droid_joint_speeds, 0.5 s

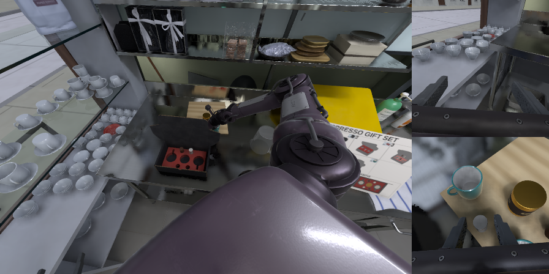R joints 74 67 -121 77 -4 1 -86, 576 -452 905, 63 11 -77, 17 -98 0, 46. L joints -40 57 -13 94 21 25 -135, 407 372 909, 90 -33 -29, -35 -94 -4, 110. Torso joints 873. Base. Head -42 52. Camera 110 -51 1577, 46 -41 -79, -67 -74 0

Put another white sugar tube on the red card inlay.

[-0.03, -0.04, 0.00, -0.05, 0.02, 0.01, 0.02, 0.58, 0.00, 0.00, 0.00, 0.00, 0.00, 0.00, 0.00, 0.00, 0.000, 0.000, 0.000, 0.000, 0.00, 0.00]
